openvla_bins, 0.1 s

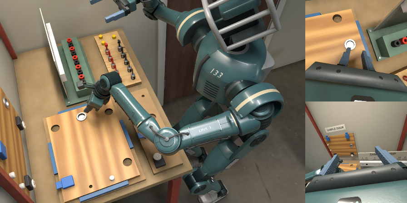R -190 -335 1122, -83 48 -27, -55 -69 47, 110. L -262 18 1251, -53 44 72, 15 -79 59, 34. Base. Camera 1079, 0 -60 -80

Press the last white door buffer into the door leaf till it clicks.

128 128 128 128 128 128 255 144 121 133 128 127 129 78 128 128 128
